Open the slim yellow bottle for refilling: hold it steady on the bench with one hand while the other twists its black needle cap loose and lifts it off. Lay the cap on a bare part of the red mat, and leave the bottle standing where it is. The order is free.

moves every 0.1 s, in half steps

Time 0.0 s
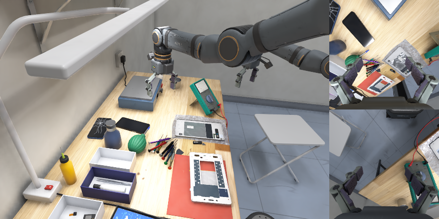C534 R606614483500600500419500441106e654561417 L503606441500600500581500559106e550536376

R501498498500500500497 L503496497500500500497
R489494496497506503500 L491496489503496505500
R471488492495516509492 L474496472506490513492
R446482486489530513500 L448496449511480523500
R422476480485544520493 L426494426515472530495
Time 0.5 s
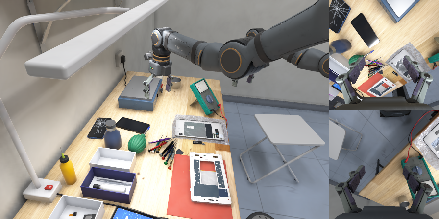C534 R602613482496600497415495448098e653560418 L499606438494600503577503563098e551542371

R405468476480554523500 L410490410517464537500
R396462476477558526493 L404484402518462540494
R393456474473558525500 L406478398520462541500
R395454473471558524493 L406472397520464541494
R396450471468558521500 L411466394518464540500
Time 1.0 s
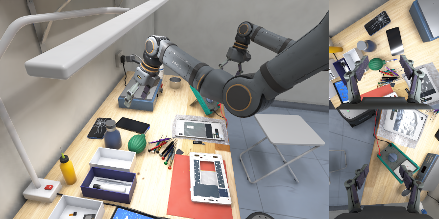C534 R580605478476596486404474489082e644555421 L479603418465593511556511582083e552556350

R398448470464556519493 L414460393516466539495
R398442470461556516500 L419456390517466537500
R401438467457554515494 L423452390517466537496
R404434465456552512500 L430448390517468537500
R407430464454550512494 L435446387516468535496
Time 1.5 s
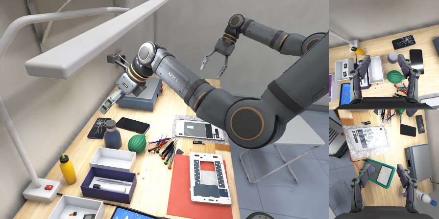C534 R556592470455585472414468541068e636548425 L459593392436576509527511596072e548558327

R412426462451550509500 L439442387514470534500
R414424460449548506494 L442440385514470534496
R419424460448546504500 L447438387514470532500
R424424462449542502497 L451440389514472532500
R436432466453536501500 L461446404512476527500
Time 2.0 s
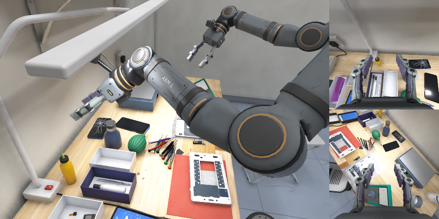C534 R537577462441571460435489575056e629541427 L447581368419558501504504600066e542550304

R450444473462528500500 L469456422509480522500
R470464483474518502500 L483470450506486515500
R486478491 L492484474
R499492497
hold
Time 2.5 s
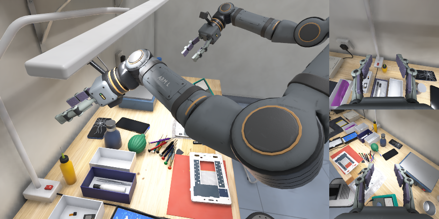C534 R531571459437564456443500582056e626538427 L443576360414552497496500600066e539542295

L504496499
hold
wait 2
R505496497 L505496497
R507496498 L505494497
hold
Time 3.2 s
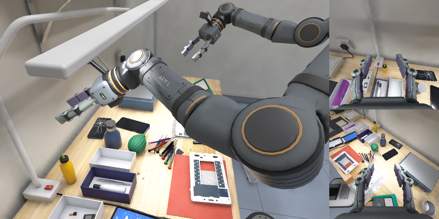C534 R531571459437564457443500582056e626538427 L443576360414552496496500600066e539542295

L505494497
hold
hold
hold
R504498499 L503500499
R505506497e499506502 L503506499e501512504
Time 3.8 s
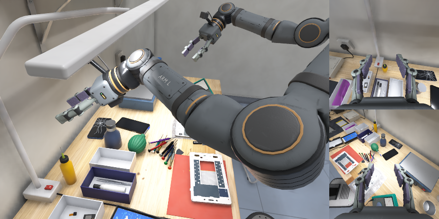C534 R532571459437564457443500582056e626538427 L443576360414552496496500600066e538542295

R505518497e497518501 L503518499e501524504
R505534497e497532501 L504532499e501540504
R503546499e497540503 L504544499e503552505
R503558499e499546504 L504556499e506560508
R503558499e499546504 L503558499e506562508
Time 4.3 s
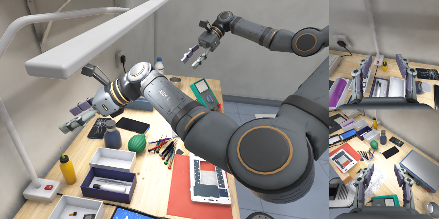C534 R532580459437564456443500582056e626545427 L443585360414552496496500600066e539549295

R504554499e499546504 L503554499e504558508
R504548499e499546504 L503546499e501554504
R504546499e497546503 L503546499e499554504
R504548499e497548503 L503548499e501554504
R503550499e497548503 L503550499e501556504
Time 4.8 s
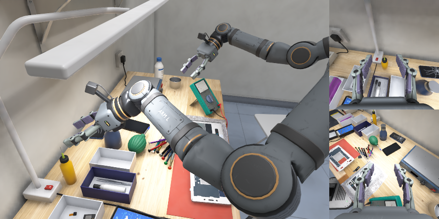C534 R532590459437564456443500582056e626556427 L443596360414552497496500600066e539561295

R503552499e497548503 L503550499e501556504
R503552499e497548503 L503550499e501556504
R503550499e497548503 L503548499e501556504
R504548499e497548503 L504548499e501556504
R504548499e497548501 L504548499e501556504
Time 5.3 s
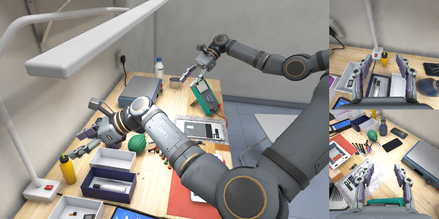C534 R532603459437564456443500582056e626568427 L443608360414552497496500600066e539572295

R504548499e497548501 L503548499e501554504
R503548499e497548501 L503548499e501554504
R503548499e497548503 L503548499e499554504
R503544499e497548503 L503542499e497552501
R504534499e497546501 L503534499e494544500
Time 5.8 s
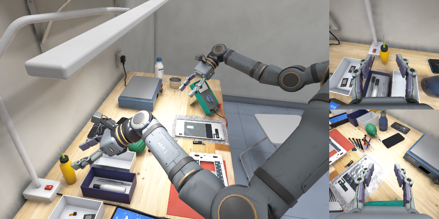C534 R532614459437564457443500582056e626579427 L443619360414552496496500600066e539583295

R504520499e497530501 L503520499e496530501
hold
hold
hold
R503500499 L502498501502500494500
L497496501503500486503
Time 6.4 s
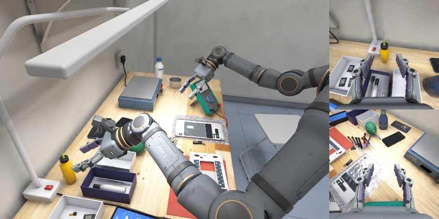C534 R532616459437564457443500582056e626583427 L443621360415552497496500600066e538587295

L493494502502500475500
L489494501502500469500
L477508501502500469495
L462524500501500473487
L452542499
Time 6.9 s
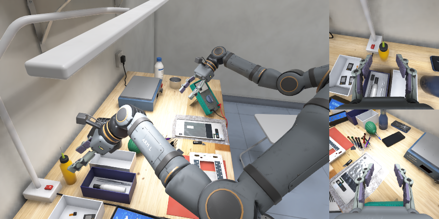C534 R532616459437564457443500582056e626583427 L439622360427568497496500600061e533584299

L449550500501500492491
L458544499
L469532498
L484516499
hold
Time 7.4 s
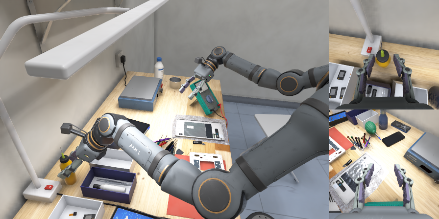C534 R532616459437564457443500582056e626583427 L430631360430571497496500600052e533588309

hold
L503500499500500500480
hold
L503498499
hold
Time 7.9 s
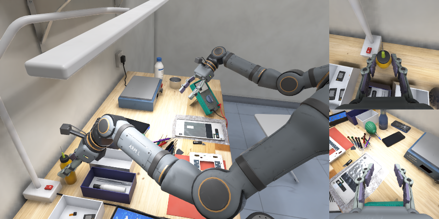C534 R532616459437564457443500582056e626583427 L430632360430571497496500600035e533588310

hold
hold
L503494499500500500496
L503480499
L503462499
L503436499
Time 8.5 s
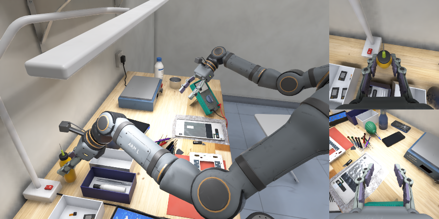C534 R532616459437564457443500582056e626583427 L430628360430571497496500600034e532588309

L503418499
L503418499
L503434499
L503458499
hold
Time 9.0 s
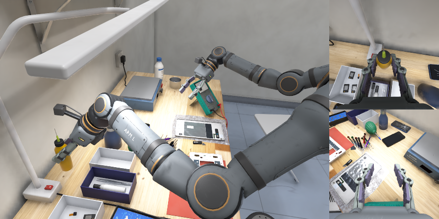C534 R532616459437564456443500582056e626583427 L430615360430571497496500600034e529582306

hold
hold
L523492512499506502500
L545486528499512502500
L577478547499522502500
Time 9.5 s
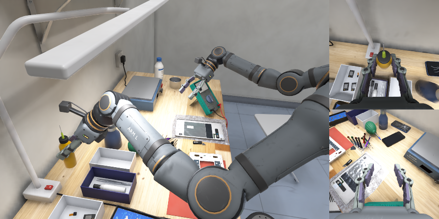C534 R532616459437564456443500582056e626583427 L434614363429570500500500600034e529582304

L599470563500530500500
L616468575501536498500
L626468585501538498500
L630474590501540498500
L629478594500542500500
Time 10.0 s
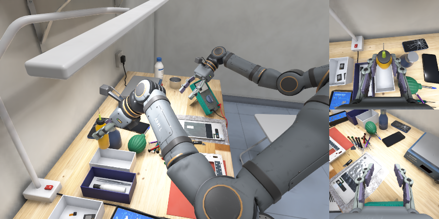C534 R532616459437564456443500582056e626583427 L456608378431570516523500597034e532580296

L627482600500544500500
L624488603500544500500
L620494608500544500500
L616500613500544500500
L607504621500544500500
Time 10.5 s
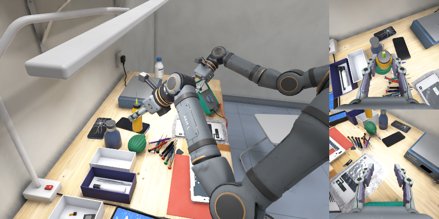C534 R532616459437564457443500582056e626583427 L484607402441570539555500583034e543597309

L601512625500544500500
L593516631500544500500
L588522633500544500500
L583524636500542500500
L582528633502542501500
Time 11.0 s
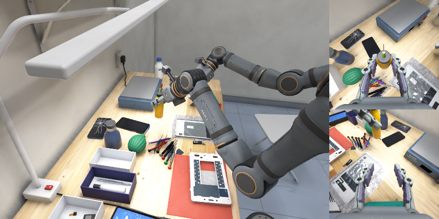C534 R532616459437564457443500582056e626583427 L502611430456571555578501562034e566610338

L574546620502538501500
L562566599502532501500
L538584561502520501500
L519590530
L506576506501504498500
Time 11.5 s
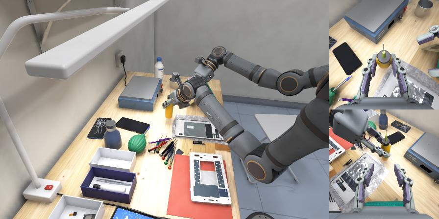C534 R532616459437564457443500582056e626583427 L512626447466570562588501547034e578610349

L501554496
L500530494
hold
hold
L501502498
hold
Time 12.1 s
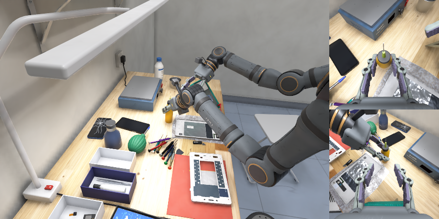C534 R532616459437564457443500582056e626583427 L512632447466570563588500547034e578610347

hold
L501502498500500500515
hold
hold
hold
hold
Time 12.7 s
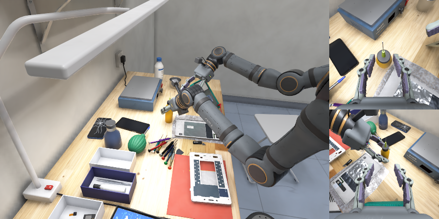C534 R532616459437564457443500582056e626583427 L512632447467571563588500547050e578610347

hold
L501494498496500499506
L501486498489500494500
L502472501475500487500
L501456503459500478500
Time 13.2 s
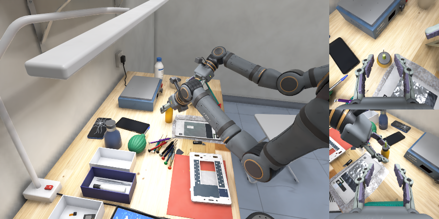C534 R532616459437564457443500582056e626583427 L512630447470577556588500547056e576609350

R497500497 L501440503446500471500
R485502495 L502430501438500466500
R474504489500498500497 L503428499438498466486
R466506482 L503430497441498468500
R464506475500498500500 L504438495448510474500
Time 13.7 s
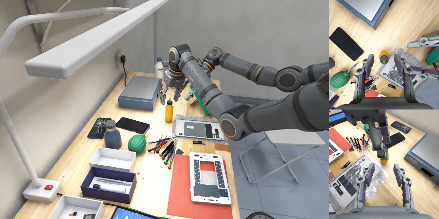C534 R528617458437564456443500582053e624580428 L512618447488597522588500547056e562592372

R463506473 L504450495458532481500
R464512469499502504496 L503464497470564490500
R466524470494508511500 L503476497480596495500
R470536469490512518500 L503486499490618499500
R474542472487516521500 L504492499496628499500
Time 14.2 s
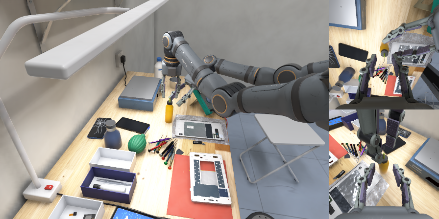C534 R519622452432558456446500584049e621577426 L512611447500600500600500490042e555578381

R477542475487516521500 L504496499498630499500
R479536480489516520500 L503498499500632500500
R484530484492514516500 L503500499500632500500
R489522488494510513500 L503504499500632500500
R492512491 L503508499500632500500
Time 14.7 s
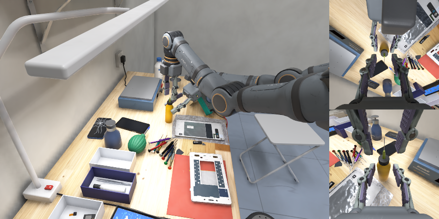C534 R514630448421546459454500589049e622580424 L512611447500600499548499412042e555577382

R497506495499504504500 L503512499500632500500
R501500496499502502479 L503512499500620500500
R503498497499502502500 L503512499500600500500
L503508499502570501500
hold
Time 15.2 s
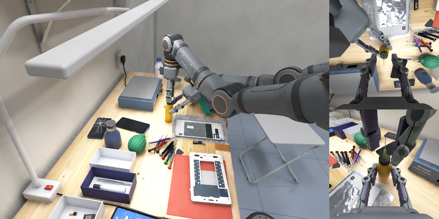C534 R513631448420544460455500590035e621579424 L512614447500600500475500403042e555578381

L501500496500514500500
hold
R506496496500500500493
R506498496 L503498499
R506500496500500500504
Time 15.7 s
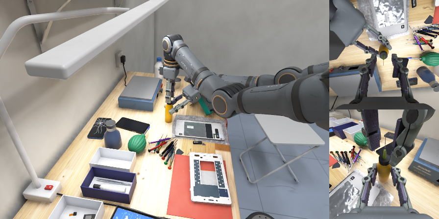C534 R513631448420545460455500590034e621579424 L512614447500600499472499404042e555578381

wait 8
L501498498
hold
hold
L502512501502500501495
L501524503
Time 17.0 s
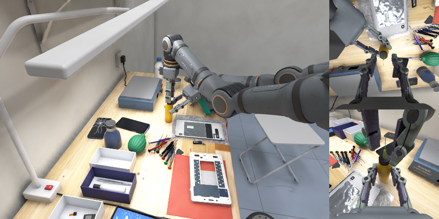C534 R513631448420544460455500590034e621579425 L512615447500600500472500404042e555578381

L501528503
L501522503
hold
L503504499
hold
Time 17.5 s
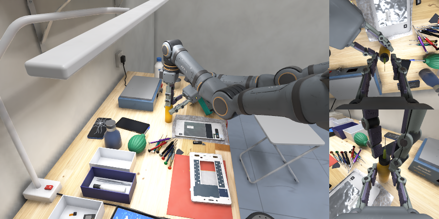C534 R513631448420544460455500590034e621579425 L512619448500600500472500404037e555579380

L501498498500500500478
hold
hold
L503498499
hold
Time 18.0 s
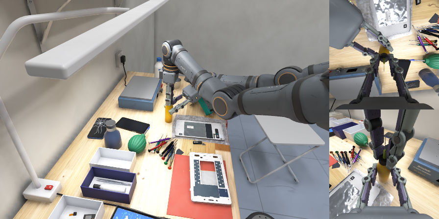C534 R513631448420544460456500590034e621579425 L511619447500600500472500404024e555579380

hold
L503498499500498500500
L503498499500478500500
L503498499500452500500
L503498499502416501500
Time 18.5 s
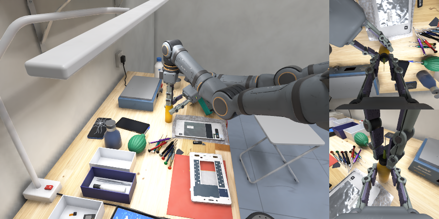C534 R513631448420544460455500589034e621578425 L512619447500600500482500402023e555579380

L502498501502386501500
L502498501502368501500
L502498501500362500500
L502498501500360500500
L502498501502360501500
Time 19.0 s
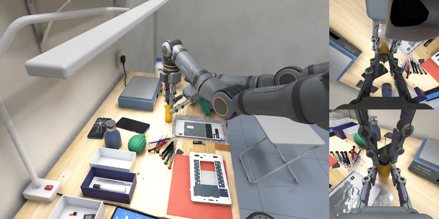C534 R513631448420544460456500590034e621579425 L512619447500600500566500425023e555579381

L502498501502360501500
L502498501502360501500
L502498501502360501500
L502498501502360501500
L500498500502360501500
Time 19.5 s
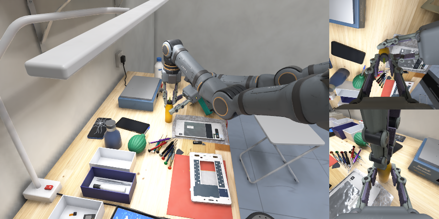C534 R513631448420544460456500590034e621579425 L512619447500600500598500518023e555579381

L500496500502360501500
L500496500502360501500
L500496500502360501500
L500496500502362501500
L500496500502362501500
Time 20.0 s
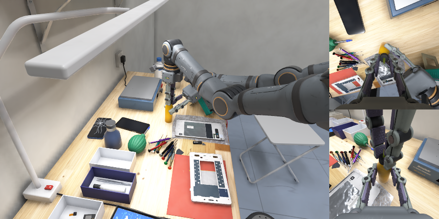C534 R513631448420545460456500590034e621579425 L512619447500600500536500593023e555579381

L500496500502362501500
L500496500502362501500
L500496500500362500500
L501496498500362500500
L501496498500362500500
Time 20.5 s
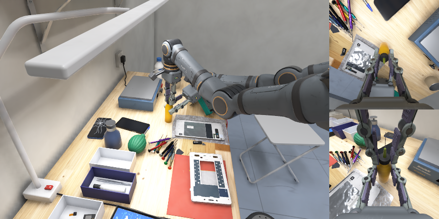C534 R513631448420545460456500590034e621579425 L512619448500600500439500579023e555579381

L501496498501362503500
L501496498499362502500
L503496499500364500500
L503496499500384500500
L503498499500410500500
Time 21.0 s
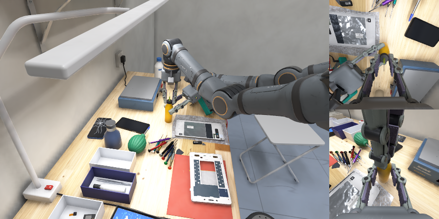C534 R513631448420544460455500590034e621579425 L512618448500600500400500492023e555579381

L503492499500446500500
L503486499
L503486499
L503492497500498500500
hold
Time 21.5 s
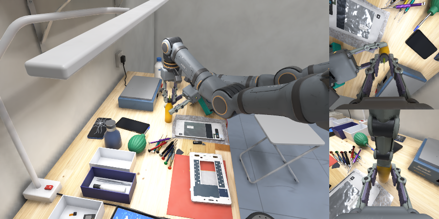C534 R513631448420544460455500590034e621579425 L511617448500600500405500469023e555578381

hold
L503498499
hold
L502490494503516503500
L503476486509542510500
R506500496500500500516 L506474462518568517500
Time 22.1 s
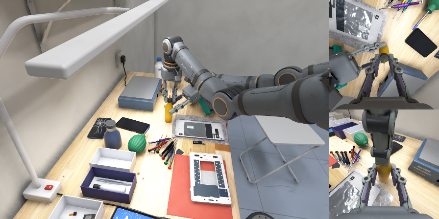C534 R513631448420544460455500590034e621579425 L512615447498600502403499477023e556581380

L510484432521582524500
L517506400520592528500
L519524380511608531500
R507492498501500498500 L522538372500624532500
R511490499501498496500 L521546370489636532500
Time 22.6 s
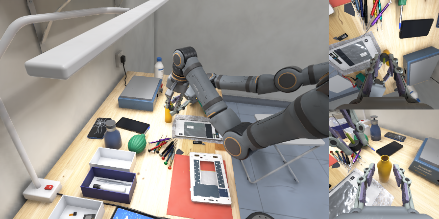C534 R513631448420544460455500589050e621579425 L514616427487597521413478545023e564602359

R516484503503496492500 L521550370483640532500
R520476509506492489500 L521550370478638528500
R524466510507488485506 L523550369475632523500
R529458514510486484500 L524546367471620516500
R532454519511484480500 L523548369468602506500
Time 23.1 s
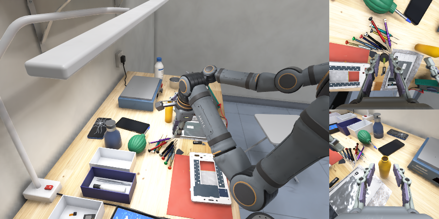C534 R516627449425551458451500587051e622579425 L518626403487597521487477597023e561609326

R536450525513482479500 L522556379468578495500
R540452531513484481500 L518564396468552487500
R548462533509490486500 L514564427473528487500
R552474534 L509556454479512489500
R554482533501500496500 L505542479
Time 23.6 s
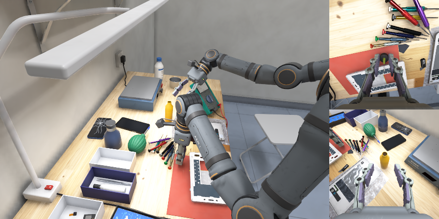C534 R525618456437564455442500582056e622577428 L522640380498600503532498595023e557606308

R548486527500502500500 L503528491
R531490515 L503514497
hold
hold
hold
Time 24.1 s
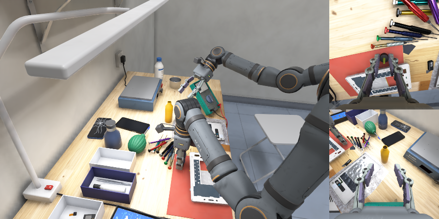C534 R531616460437564456443500582056e626581428 L522643379499600500533500595023e559606309

hold
hold
hold
R501496498
R500496500
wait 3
L503498499
hold
hold
